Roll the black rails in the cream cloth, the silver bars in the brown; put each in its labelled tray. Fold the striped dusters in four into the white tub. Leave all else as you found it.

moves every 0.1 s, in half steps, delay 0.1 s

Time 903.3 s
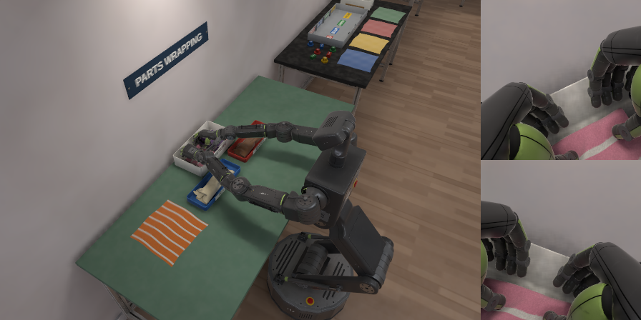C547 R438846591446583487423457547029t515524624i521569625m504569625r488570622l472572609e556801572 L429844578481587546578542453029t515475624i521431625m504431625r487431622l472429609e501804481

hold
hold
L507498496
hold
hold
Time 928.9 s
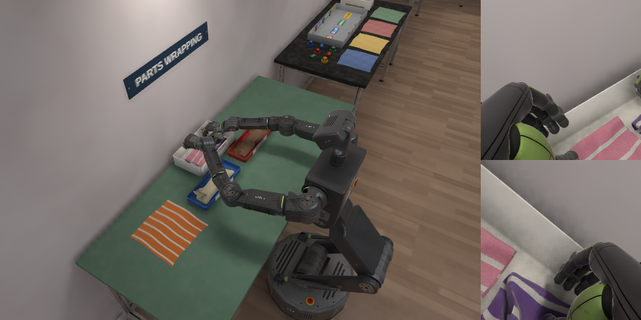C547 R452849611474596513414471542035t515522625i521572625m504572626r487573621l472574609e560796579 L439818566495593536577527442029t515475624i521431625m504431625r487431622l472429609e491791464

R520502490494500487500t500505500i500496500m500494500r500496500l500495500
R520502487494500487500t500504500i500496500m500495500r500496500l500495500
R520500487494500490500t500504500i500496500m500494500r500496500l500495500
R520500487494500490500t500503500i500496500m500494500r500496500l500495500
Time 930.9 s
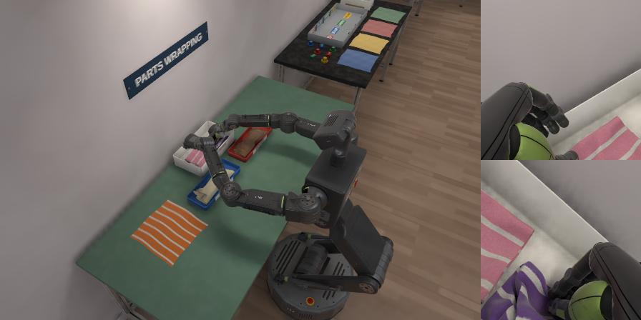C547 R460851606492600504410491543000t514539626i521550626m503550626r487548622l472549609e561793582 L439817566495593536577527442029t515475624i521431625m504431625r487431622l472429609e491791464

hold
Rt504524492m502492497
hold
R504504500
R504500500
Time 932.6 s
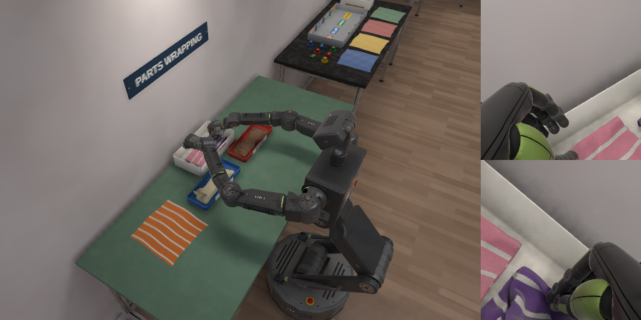C547 R458845608485599508412483544000t513542626i522546624m504552628r487547621l472549609e563791584 L439818566495593536577527442029t515475624i521431625m504431625r487431622l472429609e491791464

R503494501501502502500
hold
R503496498
hold
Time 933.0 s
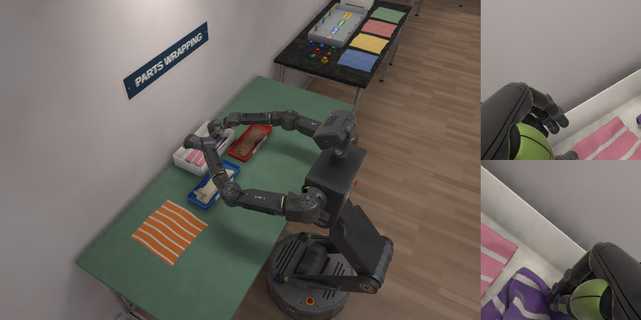C547 R457844608484598508412482544000t513542626i522546624m504552628r487547621l472549609e563791584 L439818566495593536577527442029t515475624i521431625m504431625r487431622l472429609e491791464

hold
R503498498
hold
R502498499501500502500
R498498501502500503500
R497498502503502505500
R493496504505502509500
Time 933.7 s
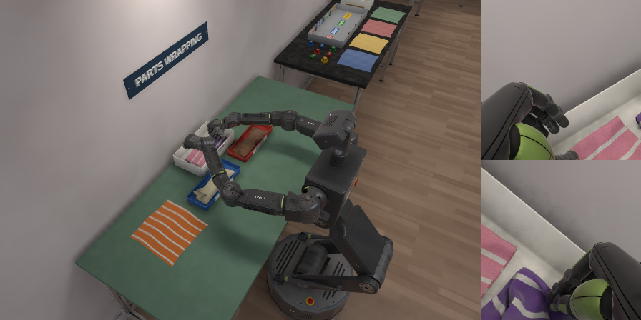C547 R457844609482598509412480544000t513542626i522546624m504552628r487547621l472549609e562791584 L439818566495593536577527442029t515475624i521431625m504431625r487431622l472429609e491791464

R491498505506504510500
R493498507504504510500
R494498506504502510500
R493498504505502509500
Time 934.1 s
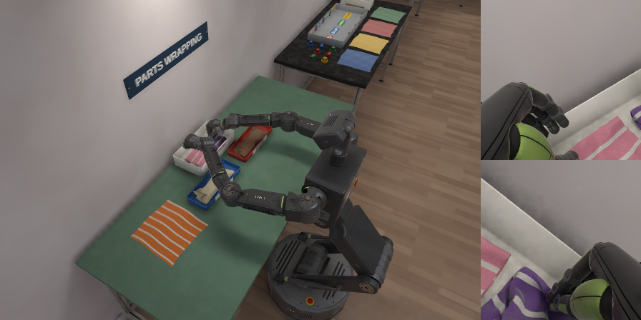C547 R454844610477596513415473546000t513542626i522546624m504552628r487547621l472549609e562792583 L439818566495593536577527442029t515475624i521431625m504431625r487431622l472429609e491791464

R493500504504504507500
R492502502504504507500
R493504504504502507500
R491504505504502507500
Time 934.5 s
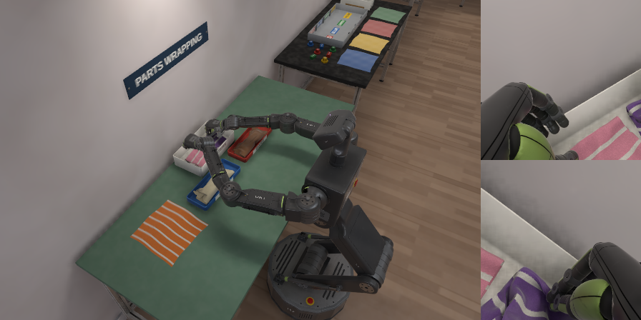C547 R452845612471594516418467546000t513542626i522546624m504552628r487547621l472549609e561794581 L439818566495593536577527442029t515475624i521431625m504431625r487431622l472429609e491791464

R493502504503502505500
R498502501502502503500
R502500499502502503500
hold
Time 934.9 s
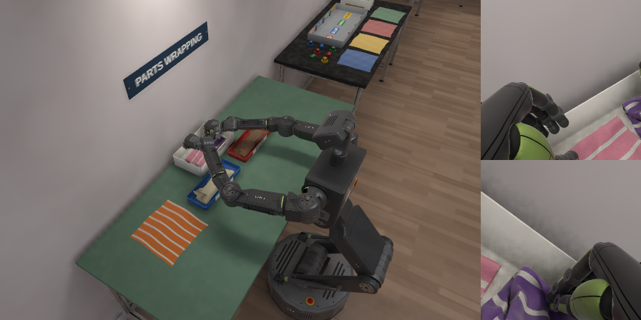C547 R449846613468593519420463547000t513542626i522546624m504552628r487547621l472549609e558795577 L439818566495593536577527442029t515475624i521431625m504431625r487431622l472429609e491791464

hold
hold
R508492498
R510488496499500498500
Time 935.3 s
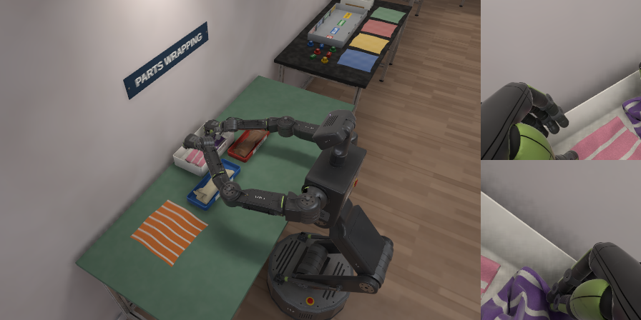C547 R449846613468593519420462547000t513542626i522546624m504552628r487547621l472549609e558796577 L439817566495593536577527442029t515475624i521431625m504431625r487431622l472429609e491791464

R511482495
R512478493499502498500
R515476493498502497500
R515474493
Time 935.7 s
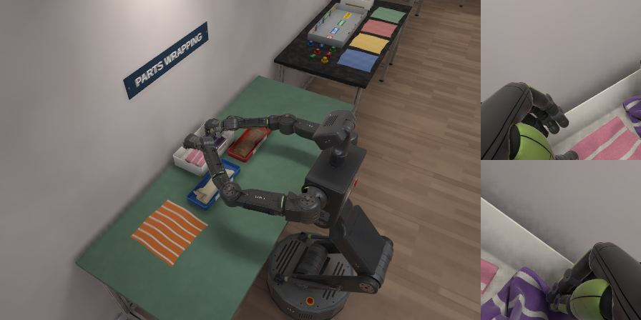C547 R450843613469593519420464548000t513542626i522546624m504552628r487547621l472549609e560794580 L439818566495593536577527442029t515475624i521431625m504431625r487431622l472429609e491791464

R514474492499500498500
R514474492498502497500
R514472492e504478510
R514472492498500497500
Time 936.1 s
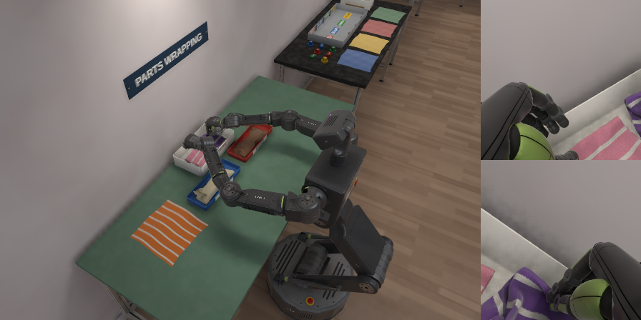C547 R453838612471594518420466549000t513542626i522546624m504552628r487547621l472549609e563791584 L439818566495593536577527442029t515475624i521431625m504431625r487431622l472429609e491791464

R514472492498500497500
R514472492498500497500
R514470492498500497500
R514468492498500497500
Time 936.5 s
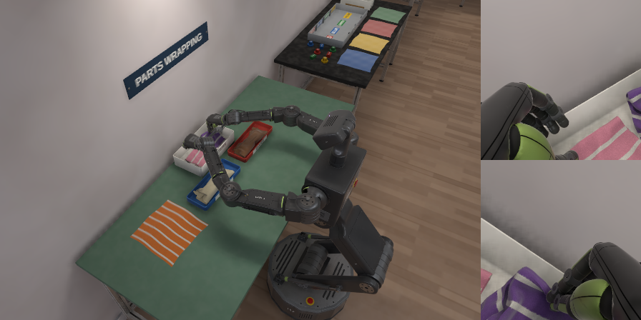C547 R455832610473595517419468550000t513542625i522547624m504552628r487547621l472549609e565786587 L439817566495593536577527442029t515475624i521431625m504431625r487431622l472429609e491791464

R514468492498500497500
R514466492498500497500
R514466492498500497500
R514464492498500497500
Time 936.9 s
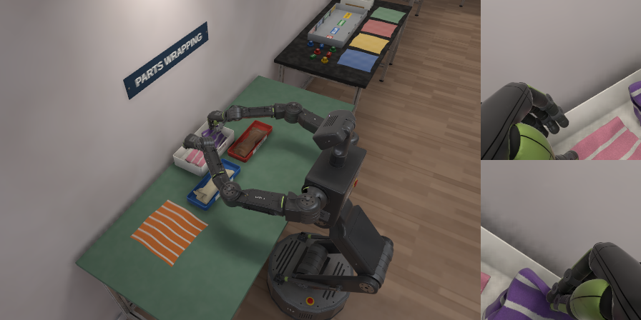C547 R458826609476596515418471550000t513542625i522547624m504552628r487547621l472549609e567782589 L439817566495593536577527442029t515475624i521431625m504431625r487431622l472429609e491791464

R514462492498500497500
R514462492498500497500
R512460493498500497500
R511460491
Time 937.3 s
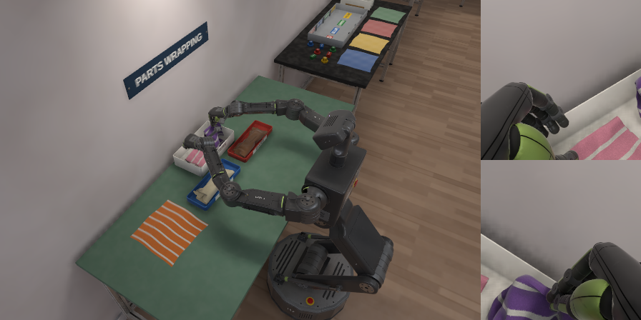C547 R460818607478597514418474551000t513542625i522547624m504552628r487547621l472549609e568778591 L439818566495593536577527442029t515475624i521431625m504431625r487431622l472429609e491791464

R514458492
R514458492499500498500e504474500
R510466494
R507476496
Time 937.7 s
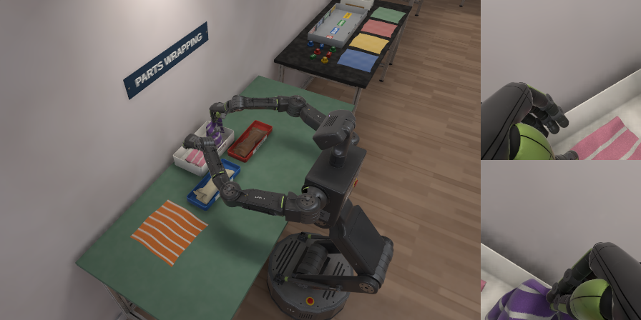C547 R463808606479597513417476551000t513542625i522547624m504552628r487547621l472549609e570772591 L439817566495593536577527442029t515475624i521431625m504431625r487431622l472429609e491791464

R505486497
hold
hold
hold
